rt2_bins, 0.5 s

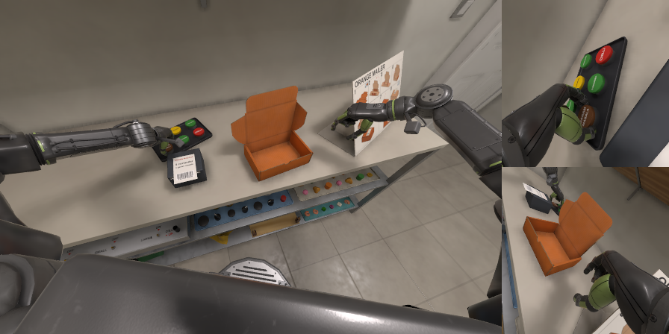R 587 -246 1007, 12 23 -97, 39 89 25, 29, tips 15 16 124, 15 77 125, 6 43 74, -10 41 66, -22 39 59. L 529 430 887, 5 26 -96, -99 -11 -8, 42, tips 15 -18 124, 23 -74 125, 6 -77 125, -9 -40 61, -21 -40 55. Base. Head 8 54. Camera 97 11 1411, 59 8 -81, 14 -99 0

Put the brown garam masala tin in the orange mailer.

0 128 128 128 128 128 128 177 128 128 128 128 128 128 128 128 128 128 128 128 128 128 128 128 128 146 128 128 128 182 128 127 128 128 127 128 128 128 128 128 128 126 128 127 126 128 128 128 128 128
